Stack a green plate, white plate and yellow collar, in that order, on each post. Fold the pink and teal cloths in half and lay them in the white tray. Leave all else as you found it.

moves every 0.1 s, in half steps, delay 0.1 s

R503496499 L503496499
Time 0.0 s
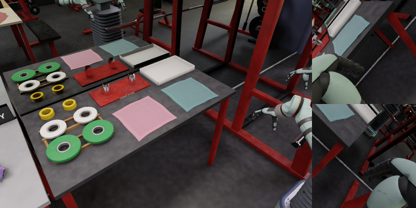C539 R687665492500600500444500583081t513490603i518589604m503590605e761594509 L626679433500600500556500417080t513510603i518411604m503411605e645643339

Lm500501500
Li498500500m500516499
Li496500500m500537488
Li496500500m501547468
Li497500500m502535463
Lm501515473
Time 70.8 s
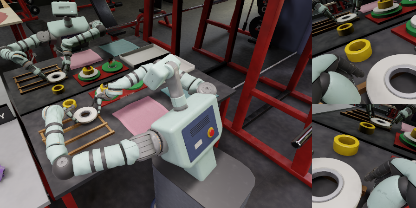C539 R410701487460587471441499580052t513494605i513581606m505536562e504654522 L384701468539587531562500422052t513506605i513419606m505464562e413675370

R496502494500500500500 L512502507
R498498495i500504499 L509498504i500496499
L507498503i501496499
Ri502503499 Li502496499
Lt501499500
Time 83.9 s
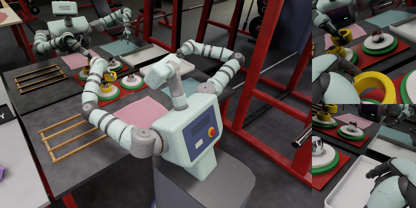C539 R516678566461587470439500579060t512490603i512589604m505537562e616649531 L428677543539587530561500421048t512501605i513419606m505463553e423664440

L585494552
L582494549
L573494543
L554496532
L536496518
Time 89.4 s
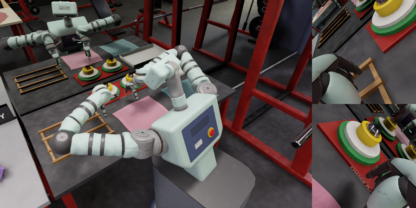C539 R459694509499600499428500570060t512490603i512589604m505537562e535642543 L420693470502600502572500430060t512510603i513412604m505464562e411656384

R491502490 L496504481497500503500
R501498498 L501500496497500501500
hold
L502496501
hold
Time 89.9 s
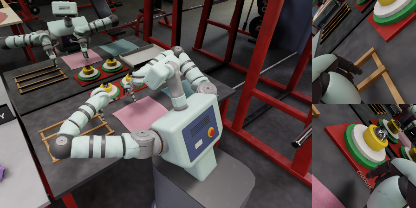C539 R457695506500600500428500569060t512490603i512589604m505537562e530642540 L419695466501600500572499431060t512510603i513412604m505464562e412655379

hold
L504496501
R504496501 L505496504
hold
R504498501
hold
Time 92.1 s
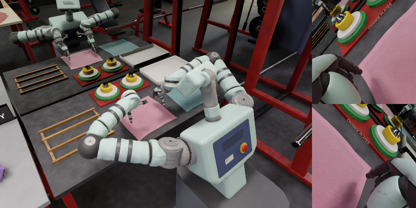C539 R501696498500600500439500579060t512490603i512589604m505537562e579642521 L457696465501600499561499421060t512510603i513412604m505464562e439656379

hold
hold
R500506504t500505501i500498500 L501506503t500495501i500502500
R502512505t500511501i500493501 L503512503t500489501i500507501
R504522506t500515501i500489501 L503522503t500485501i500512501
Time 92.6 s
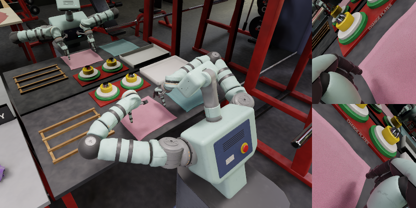C539 R502696498500600500439500579059t512491604i512588604m505537562e579642521 L458696464501600500561499421058t512509604i513412604m505464562e439656379

R504530506t500513500i500486501 L503530503t500487500i500510500
R503532503t500503500i500494501 L503530503t500496500
R502528501t501508500i501490500m500500498 L504528501t500498500i500499499
R503524499t500503500i500497500m500500501 L503524499t500492500i500503500m500500499
R503518499i500498500m500500501 L503518499t500497500i500502500m500499500
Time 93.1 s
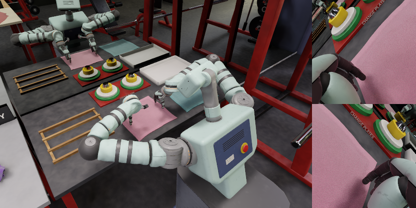C539 R502704499500600500439500579036t513506605i513573606m505537562e578647522 L458704465501600500561499421037t512495605i513426605m505464562e438660380

R503510499m500500501 L503510499t500498500i500503500
R503506499 L503506499t501493500i501509500m500500499
Rt500499500 Lt501486499i501516499m500500497
Lt501484498i501518498
Rt500498500i500499499 Lt501487498i501514498m500500497
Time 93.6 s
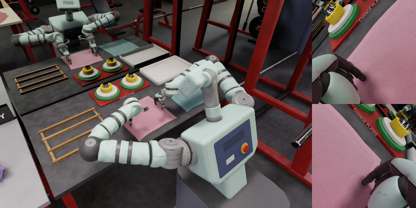C539 R502707499499600500439500579032t513509604i513571606m505537563e577648523 L458707465500600500561500421028t512488605i513431606m505463561e438661380

Lm500500497
Rt500498500 Lt500494499i500504500
Rt500503500i500496500 Lt501489498i501507499m500500497
Rt500505500i500494500 Lt502476493i502520494
Lt504464485i505532485
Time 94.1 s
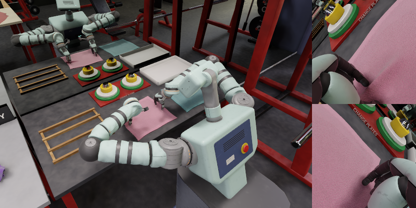C539 R502707499500600500439500579032t513509604i513571605m505537563e577648523 L458707465500600500561500421015t513480604i513442605m505463556e438661380

Lt504468484i505530484m500499498
Ri500495500 Lt504473486i505525486
Ri500495500 Lt504473485i505526485
Rt501500500i500495500 Lt504472484i505527484m500500499
Lt504471483i506529483
Ri500495500
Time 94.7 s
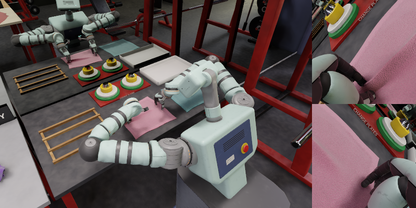C539 R502707499500600500439500579030t512509604i512566605m505537563e577648523 L458707465500600500561500421000t514466602i514452603m505462553e438661380

Lt504470482i506530482
Rt500501500 Lt505469482i507530481
Ri501495500
hold
Lt505468481i507531480
Rt500510500i501491499m500500499
Rt502526496i503476494m500500497
Rt503540487i505463485
Rt504541483i505466482m500500497 Lt505468480
Rt504530485i504478487m500500497
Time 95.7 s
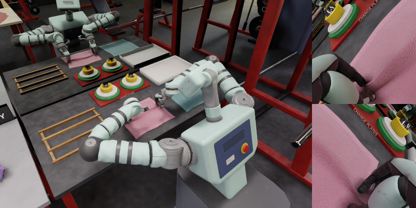C539 R502707499500600500439500579001t513527602i515544600m505537560e577649523 L458707465500600500561500421000t513466602i514452604m505463553e438661380

hold
Ri504477487m500500497
Rt504530484i505475485
Rt504531483i505474484m500500498
R502500501t505533482i506473483m500500498 L500498500
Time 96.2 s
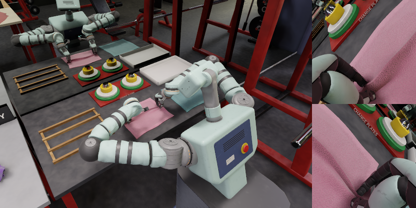C539 R502707499500600500439500579000t513529602i515543602m505537556e577648523 L458707465500600500561500421000t513466602i514452604m505463553e438661380

R502494501i506473482m500500498 L500492500
R502482501t505535481i506472481m500501498 L500480500i507532479
R501458503i507471480 L499456502
R498436506t505536480 L498436506
R496422509t505536479i507470479 L496422509
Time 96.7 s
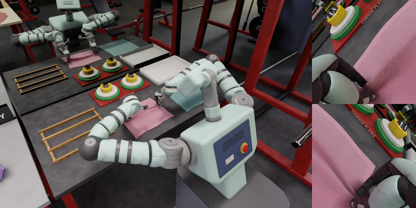C539 R502702500500600500439500579000t513529603i514543603m505538553e578646522 L458702466501600500561499421000t513466602i514452604m505463553e438659380

R493414512t505537479 L493414512
R494412515 L494412515
R498416523502498501500i507469478 L499414519501500503500
R508428540504496501500t505538478 L512428535503496503500
R520442559505496504500 L527444553505494504500
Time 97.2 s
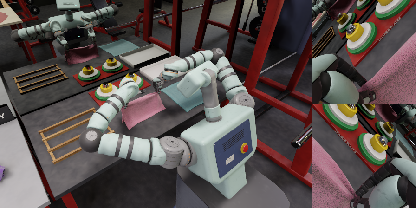C539 R500680504500600500438500579000t513528604i514542603m505538553e582635519 L456680470500600500561500421000t513466602i514452604m505463553e440651384

R531460581504494506500i508468477e560514523 L541460572506494507500
R538474594506492507500t506539477e563526526 L550472582508492507500
R541480599508490507500 L552478587508490507500
R539478599508490507500t506540477i508468476 L551478584508492507500
R538478594509492505500 L550478582510492508500
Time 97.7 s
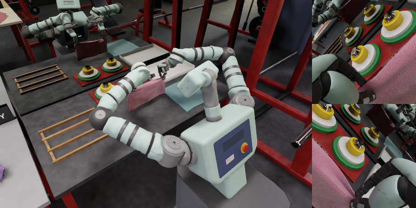C539 R507670527495600505433492574000t513528604i514542604m505538553e599637523 L466670490495600505567507426000t513466602i514452604m505463553e446644408

R534480584509494505500i508467476 L545482573508492507500
R526484561507494505500t506540476 L533486554507494505500
R516490536503496503500 L520490531
R505494515t506541476i508466475 L506494511504498501500
R500496500502500501500 L500498500
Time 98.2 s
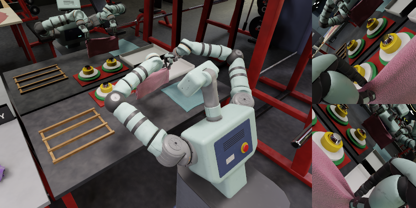C539 R516666547489599510429486569000t513528605i514541604m505538553e610641525 L477666507490599509571514430000t513466602i514452604m505463553e457640425

Rt506542475
Ri508466474
hold
Rt506543475
R498498495 L500498496
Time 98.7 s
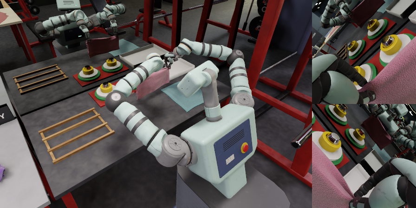C539 R516666548489599510429485569000t513527605i514541605m505538553e610641525 L477666508489599510571515431000t513466602i514452604m505463553e457640426

L498498495
hold
hold
hold
B501497499
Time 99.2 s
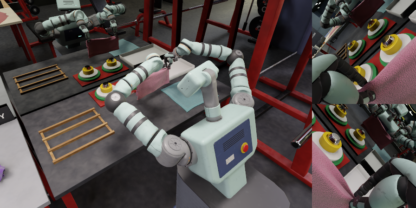C539 R515666547489599511429485569000t513528605i514541605m505538553e610641525 L476666508489599510571515431000t513466602i514452604m505463553e457641426

B505488494
B510476488
B515463482
B519453477
Ri508465473 B521448475
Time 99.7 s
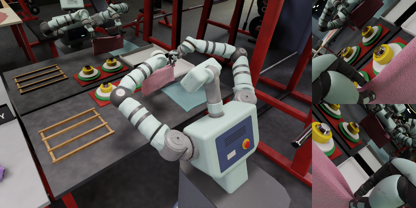C539 R525666558490599511432485571000t513528605i514541605m505538553e620642533 L485666519490599511569515429000t513466602i514452604m505463553e463641440

B521448474
B520451475
R497492490 B517457479
B513467484
B508480490
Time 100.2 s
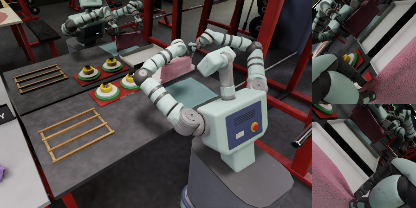C539 R558666589490599512439485578000t513528605i514541605m505538553e649641554 L514666554490599511562515423000t513466602i514452604m505463553e484640475

hold
hold
hold
hold
hold
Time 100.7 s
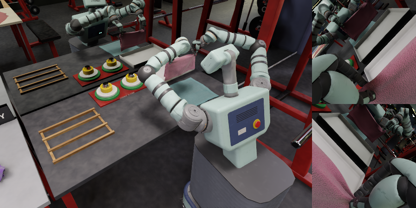C539 R563665592491599512440485578000t513528605i514541605m505538553e654641557 L519666559491599512560515422000t513466602i514452604m505463553e488641481

hold
hold
hold
hold
hold
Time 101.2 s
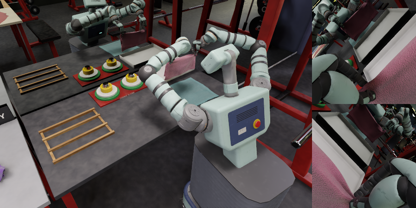C539 R564666593491599512440485579000t513528605i514541605m505538553e654641557 L519666560491599512560515422000t513466602i514452604m505463553e488641481

hold
hold
R492496510504500501500 L490496509503500503500
R480496524507500505500 L480496524507500505500
R463498546512500509500 L466498545512500509500
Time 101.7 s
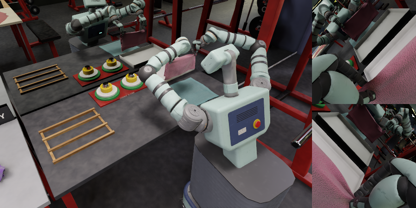C539 R563666594490599513440484578000t513528605i514541605m505538553e653642558 L519666561490599512560516422000t513466602i514452604m505463553e488641482

R449498564516500513500 L452498563516500513500
R445498575518500514500 L442498572518500514500t505468480
R442500576518500514500 L441500574518500514500
R444504573516500513500 L443504570517500511500
R445508569515500512500 L444508566515500510500
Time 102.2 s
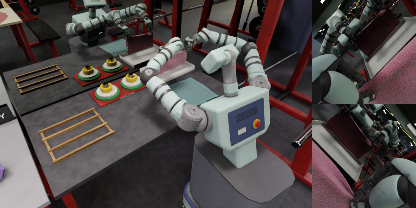C539 R549666613481595526442468575000t513528605i514542605m505538553e641647561 L505666579480595525558532425000t513466602i514452604m505463553e490649487

R447510565513500510500 L447510565513500510500
R449512564512500509500 L448514563512500509500i507533478
R452514558510500508500 L452516558512500509500
R459520551510500508500 L459520551510500508500
R475532531 L473532530507500505500
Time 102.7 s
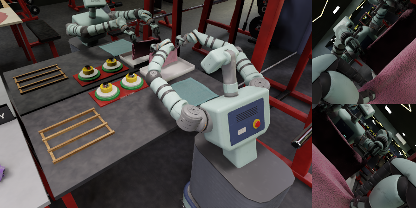C539 R534670632473590534445456571000t513528605i514542605m505538553e621654561 L491670598473590534555544429000t513465602i514452604m505463553e497656494

R492542510 L490542509t505468480e504522506
R510548487 L510548487
R523550468499500497500 L522548470499500497500
R533548459495500496500 L529548460495500496500
R534548455493500495500 L533548455493500495500
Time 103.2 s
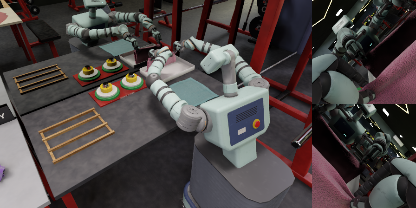C539 R533682634472589537446454570000t513528605i514542605m505538553e622661563 L489683600472589536555546430000t513465602i514452604m505463553e495661495

R534548455493500495500 L534548455493500495500
R534548455493500495500 L533548455494500493500
R534546455493500495500 L533546455492500493500e485516488
R534542457493500495500 L532542457491500495500
R530534460491500495500 L528532461493500495500
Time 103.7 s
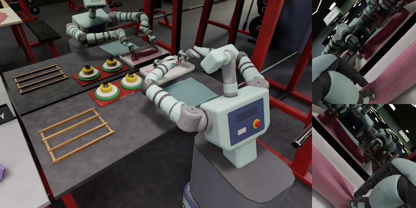C539 R542697622476592532444460573000t513528605i514542605m505538553e636664565 L498697588476592531556539427000t513465602i514452604m505463553e488667490

R526526467494500493500 L525524469493500495500
R518514477496500494500 L518516477493500495500
R510506485495500496500 L510506485
L504500491
hold
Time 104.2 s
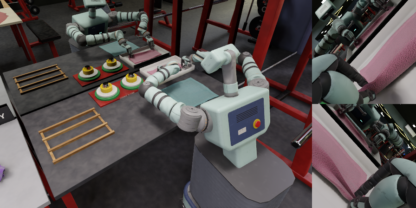C539 R548703615480594527443466575000t513528605i514542605m505538553e643664565 L504703581479594527558534426000t513466602i514452604m505463553e486669488

hold
L501496498
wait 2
R501496496t505538479i507469478 L501494498t504472484i506529482m500500501
R501494496t502518492i502489493m500499504 L501492498t501492496i502511495m500502503
R501490498t500490500i499516501m500498507 L501490498t499517502i499487501m500501505
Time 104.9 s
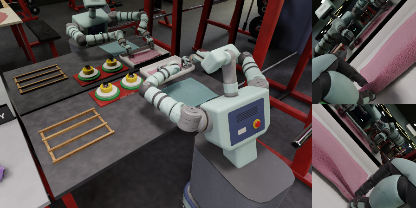C539 R548703614480594527442467575000t513528605i514542605m505538553e643664565 L504703581479594526558534426000t513466603i514452604m505463553e486669488

R501488498t500480499i498528500m500500505 L500488496t500526502i499478501m500500508
R501488498t499476499i495531499m500500505 L500488496t500528501i499475501
R501486498t500485499i498518499m500500504 L501488498t500516500i500486500m500500504
R501486498t500495500i500505500m500500503 L501486498t500505500i500496500m500500502
R501486496i500499501 L501486496i500501500
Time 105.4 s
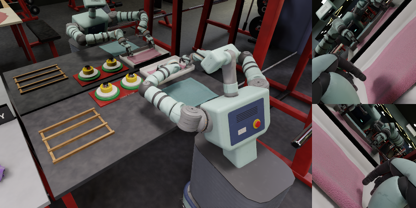C539 R548701615480594527442467575034t513508604i512572605m505536562e643663565 L504701581479594527558534426035t513493604i513428605m505464562e486668488

R501480496 L501480496
R500474494i500499500 L502474494
R508470479498500499500 L505470481498500499500
R517470462494500498500 L514472465495502496500
R527478435491502495500 L526480439491504495500e481478478
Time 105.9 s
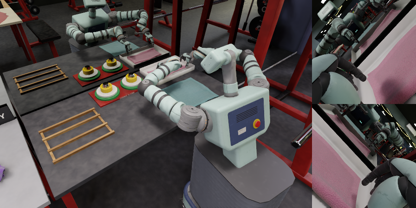C539 R549695612480595525442468575033t513508605i513571605m505537562e644660564 L505695578480595525558532425033t513492605i513429605m505464562e485666487

R535490415490504492500 L534488419488504491500
R541496405488504491500 L535494409487502490500
R544498399485504490500 L538498408487502490500
R544498399485504490500 L539498406485504490500
R544500399485504488500 L540498404485504490500
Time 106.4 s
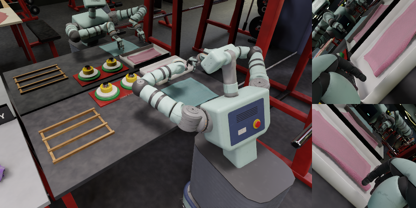C539 R560694587488598516443480580033t513508605i513571605m505537562e653653562 L514694555488598516557520420033t513492605i513429605m505464562e478659479

R544500399485504488500 L540498404485504490500
R544500399487502490500 L539498406485504490500
R542500403487502490500 L539500410485504490500
R538498412487504490500 L536500418486504492500
R529498432488504491500 L526498437490502494500
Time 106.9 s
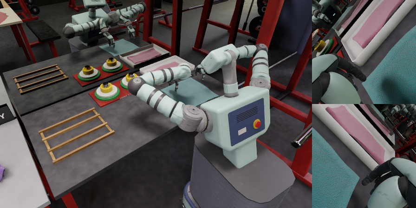C539 R572695560496600505445494583033t513508605i513571605m505537562e659648559 L525694529497600504555505416033t513492605i513429605m505464562e475651470

R517498455 L516498459491500495500
R509498478497500497500 L508498479
R503498493 L505498493
R501498498498500499500
hold
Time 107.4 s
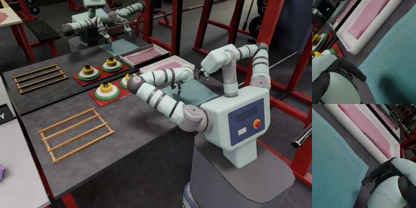C539 R575695552500600500446500584033t513508605i513571605m505537562e659646558 L528695522500600500554500416033t513492605i513429605m505464562e475647467

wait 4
L503496499
hold
hold
hold
R498506499 L501508498
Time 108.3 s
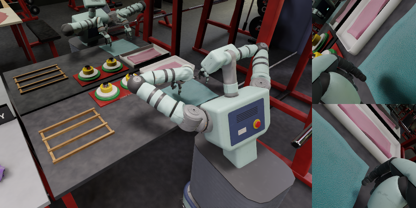C539 R575695552500600500446500584033t513508605i513571605m505537562e659646558 L528694522500600500554500416033t513492605i513429605m505464562e475647467

R496518499 L499520497
R496532499 L499534497
R497540501 L501542498
R498538499 L500538500
R501530498 L501530498
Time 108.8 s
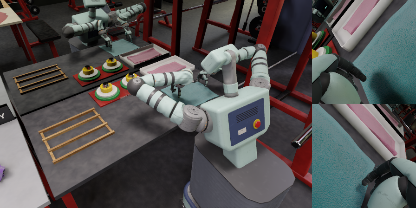C539 R574702552500600500446500584033t513508605i513571605m505537562e657649560 L528702522500600499554499416033t513492605i513429605m505464562e474651469

R501516498 L501518496
R501508496 L501508498
hold
hold
R500502500
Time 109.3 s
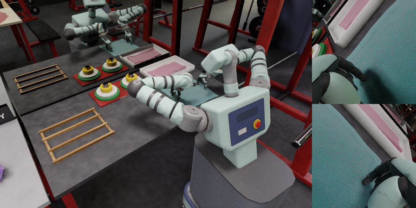C539 R574707552500600500446500584033t513509605i513572605m505537562e656651560 L528707522500600500554500416033t513492605i513429605m505464562e474655470

Ri500498500 Li500501500
Rt500502500i500497500 Lt500498500i500503500
Rt500504500i500494500 Lt500496500i500505500
hold
Rt500505500 Li500505500
Li500505500
Ri500495500
Rt501500500 Lt500493500i501507500
Lt501477496i502523496m500500498
Ri501495500 Lt503462489i504537488m500500497
Ri501495500 Lt504458484i505538483
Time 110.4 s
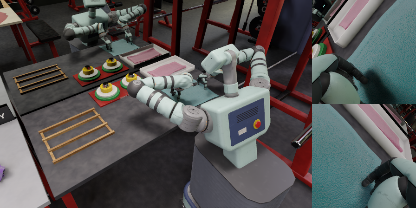C539 R574707552500600500445500584032t512508604i512569605m505537562e656652561 L528707522500600500554500416017t513483604i514443604m505464561e474655470

Rt500509500i501492500 Lt504468485i503526486m500500497
Rt502525496i503476495m500500498 Lt503475488i501521489
Rt503540488i505463487m500500497 Lt504474487i503523488m500500497
Rt504542484i506463483 Lt504472485i504525485
Rt503530485i504476487m500500497 Lt505471484i505526484m500500497
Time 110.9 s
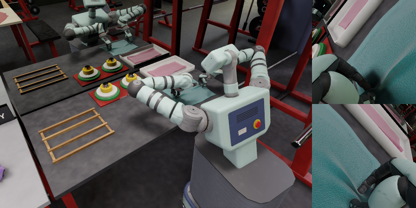C539 R574707552500600500446500584000t514529601i515546601m505537560e656652561 L528707522500600500554500416000t513468602i515455602m505463557e474655470

Lt505469482i506527482
Rt504528486i505476487m500500497 Li506528482m500500498
Rt504529484i505475485 Lt505468481i506529481m500499498
Rt504531483i505474484m500500497
Ri506473483 L501498498t506467481i507529480
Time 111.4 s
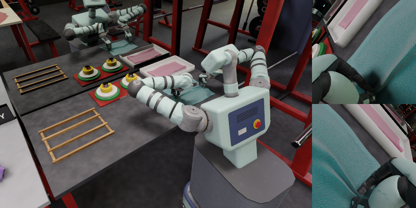C539 R574707552500600500445500584000t513530602i514545602m505537556e656652561 L528707522500600500554500416000t512468602i514456603m506463554e474655470

R500494500t504532482i506472482m500500498 L501492498i507530479
R500484500i506471482m500501498 L501482498t506466480
R499464502t505533481i507471481 L500464500
R497446501t505534480i507470480 L497446503502500501500i507531478
R496432505t505535480 L493432506t506466479
